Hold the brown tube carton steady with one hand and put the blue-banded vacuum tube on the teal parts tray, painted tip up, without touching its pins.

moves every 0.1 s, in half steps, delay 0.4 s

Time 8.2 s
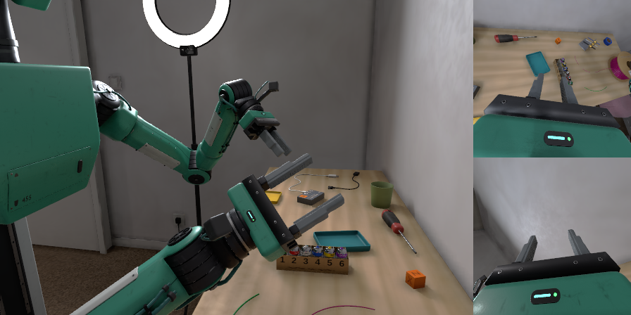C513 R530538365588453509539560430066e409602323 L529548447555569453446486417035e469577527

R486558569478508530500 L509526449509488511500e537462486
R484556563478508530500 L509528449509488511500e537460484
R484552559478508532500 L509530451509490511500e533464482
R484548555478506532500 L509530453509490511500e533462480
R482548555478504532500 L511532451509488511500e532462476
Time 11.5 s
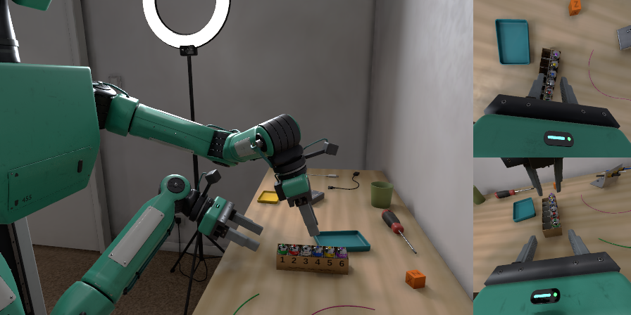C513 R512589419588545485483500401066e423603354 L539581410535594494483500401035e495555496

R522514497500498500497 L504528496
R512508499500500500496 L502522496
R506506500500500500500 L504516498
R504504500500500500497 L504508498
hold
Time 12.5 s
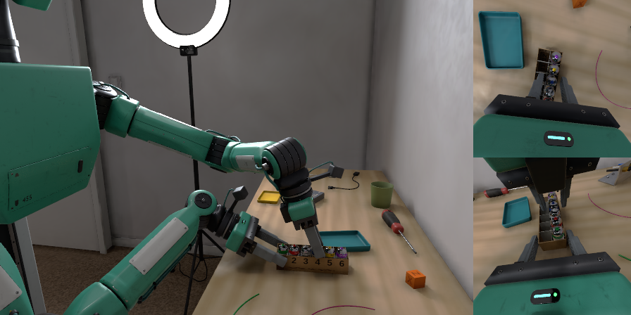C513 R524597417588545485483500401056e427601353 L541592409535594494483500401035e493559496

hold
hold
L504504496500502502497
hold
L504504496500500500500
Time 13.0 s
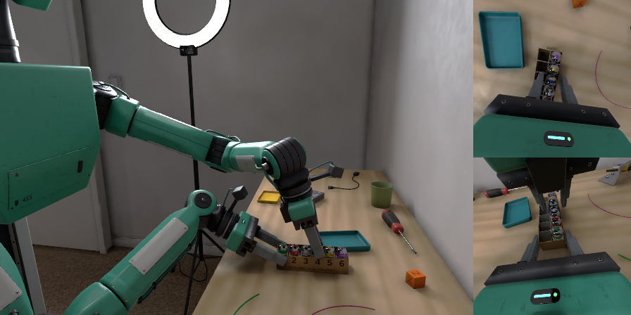C513 R524597417588545485483500401051e426601353 L541592409535594494483500401035e493559496

L502504496500500500497
L502504496500500500500
L504504498500500500497
hold
L504504496500500500497
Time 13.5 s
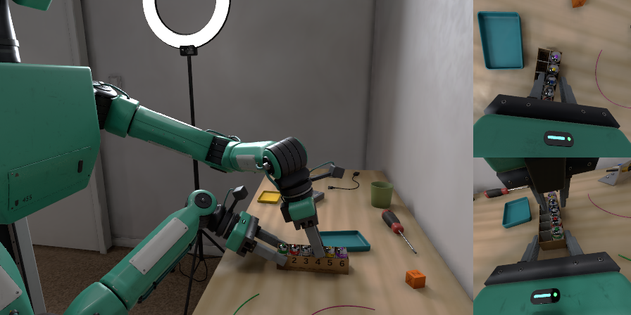C513 R524597417588545485483500401051e426601353 L541592409534594494482500402029e493559496

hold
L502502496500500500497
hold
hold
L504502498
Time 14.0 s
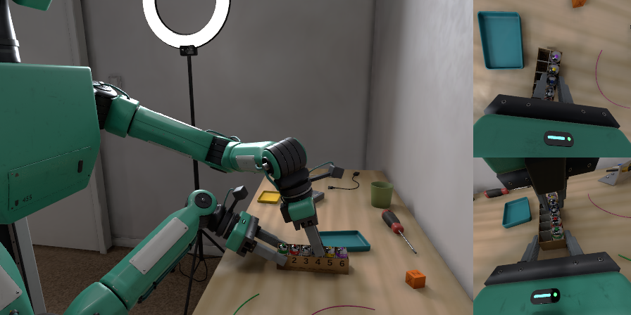C513 R524597417588545485483500401051e427601353 L541592409535594494482500402023e493559496

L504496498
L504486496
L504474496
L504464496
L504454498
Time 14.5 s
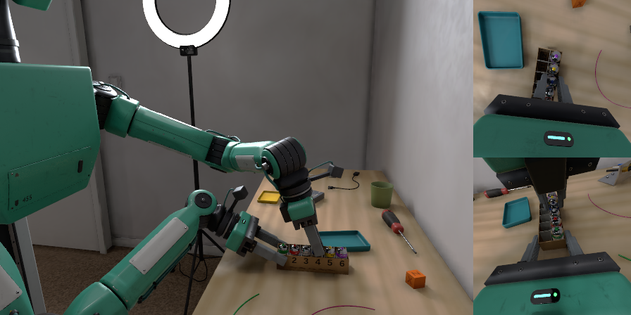C513 R524597417588545485483500401051e427601354 L541591409535594494482500402021e493559496

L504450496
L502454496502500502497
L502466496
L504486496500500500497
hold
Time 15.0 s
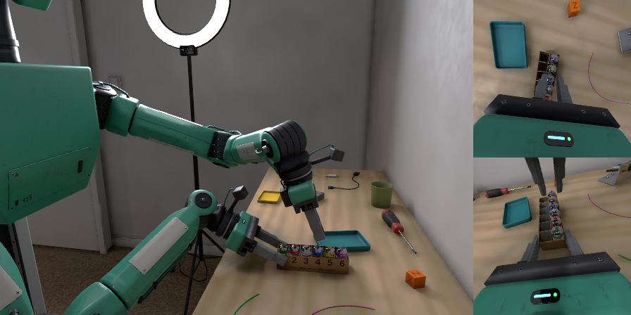C513 R524597417588545485483500401051e427601354 L542580409535594494482500402020e495554495

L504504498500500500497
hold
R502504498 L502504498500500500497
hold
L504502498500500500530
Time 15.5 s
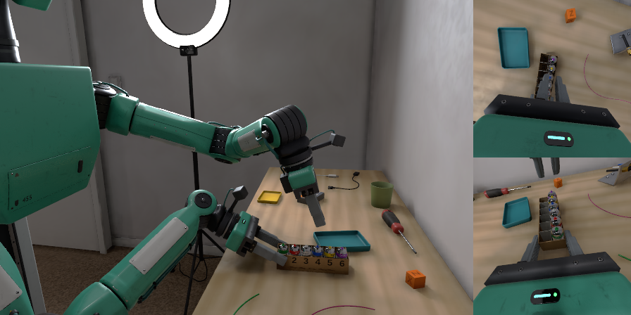C513 R524597417588545485483500401051e426601354 L542575409535594494482500402011e496552495

hold
hold
hold
L504504496
L504514496
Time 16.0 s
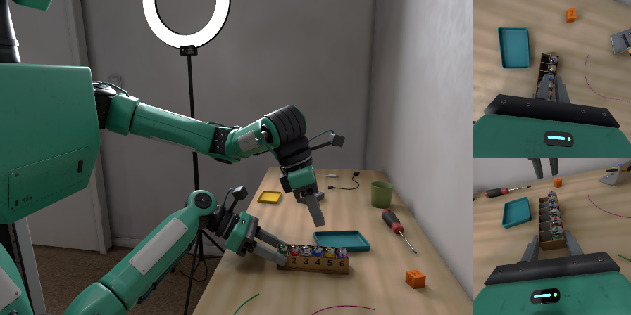C513 R524597416588545485483500401051e426601353 L541575410535593494482500402035e496552495

L504528496
L504544498
L502558498
L502562498500502500500
L504552496
L504538496
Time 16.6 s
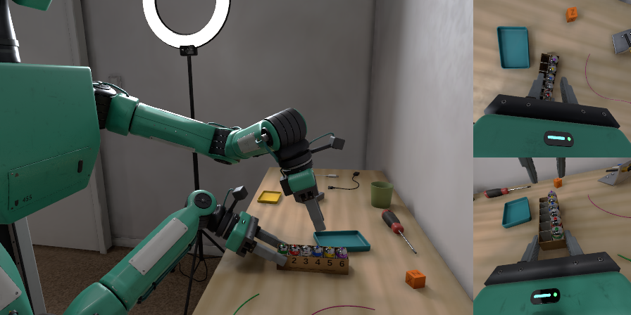C513 R524597416588545485483500401051e426601353 L542580410535593494482500402035e495554496

L504526496
L504516498
hold
hold
L502504496
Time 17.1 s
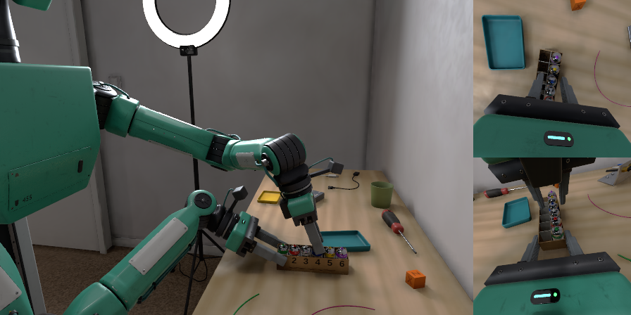C513 R524597416588545485483500401051e426601353 L542591410535593494482500402035e493559497

L502506494500500502497
hold
L502504496500500500500
L502504498500500500497
hold
L504504496500500500497
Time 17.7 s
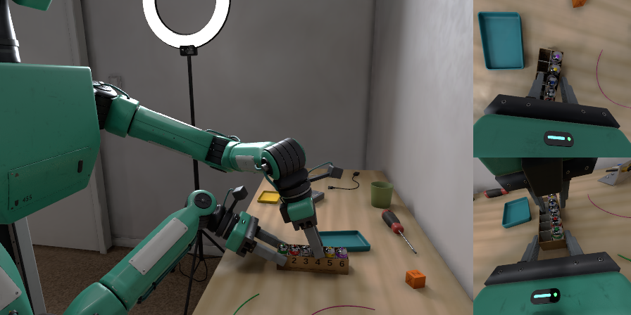C513 R524597416588545485483500401051e426601353 L541592410534594493482500402032e493559496

hold
L504504496500500500497
hold
L504504498500500500497
hold
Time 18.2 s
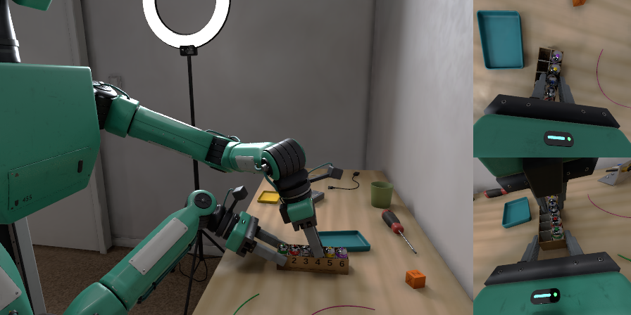C513 R524597416588545485483500401051e426601353 L541593410535593493482500402026e493559497

L504502498500500500497
hold
hold
hold
L502498496
L502490496
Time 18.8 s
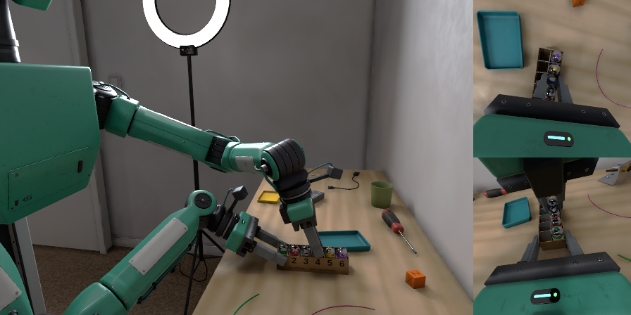C513 R524597417588545485483500401051e426601353 L541592410535593493482500402021e493559497

L504480496
L504470498
L504460498
L502452498502500502500
L502450496
L504458496
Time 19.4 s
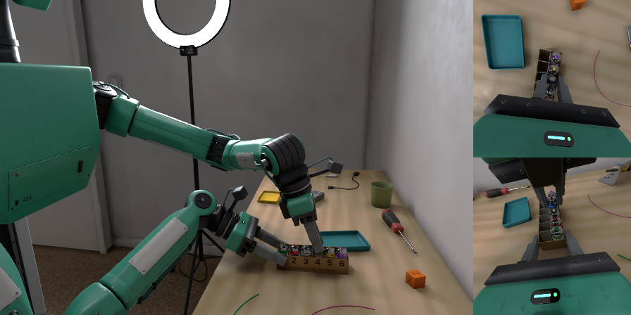C513 R524597417588545485483500401051e426601353 L541588410535593493482500402021e494557497

L504476496
hold
L504502496
hold
L506502498
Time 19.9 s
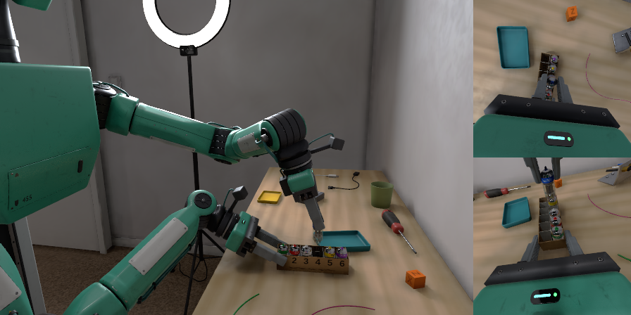C513 R524597416588545485483500401051e426601353 L541576410535594494482500402021e496552496

L517498513500502500500
L532492532500504500500
L550494557500506500500
L563500572500508500500
L569514580498508500500
L567530576498508500500
L554546559500506500500
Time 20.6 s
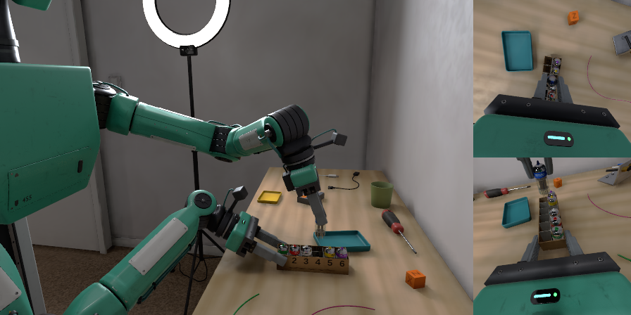C513 R524597416588545485483500401051e426601353 L546575415535594493480500402021e496550501

L541554541500504500500
L523550521500504500500
L512536507
L506520500
hold
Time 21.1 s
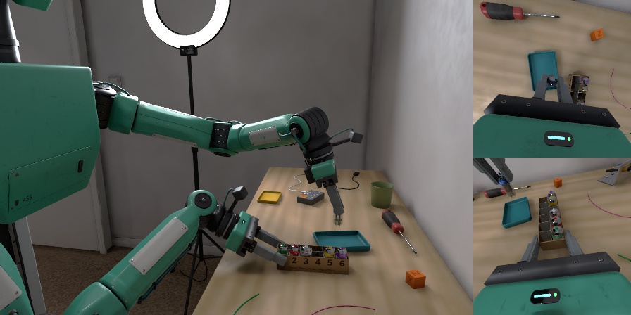C513 R524597417588545485483500401051e426601353 L561581434534594490473500404021e493551512

hold
hold
L504512496
L504520496
L504522496
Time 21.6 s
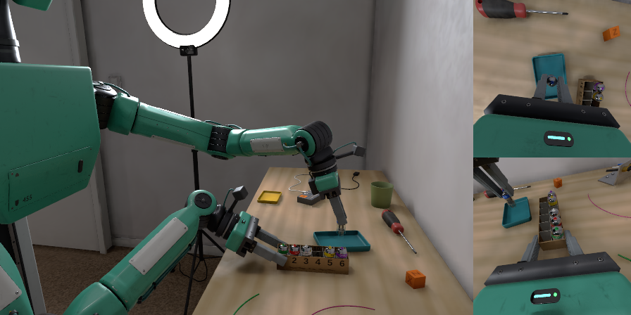C513 R524597417588545485483500401051e426601353 L562587436534593490472500404021e492552512

L504520498
L504516498
L506512498
L506508496
hold
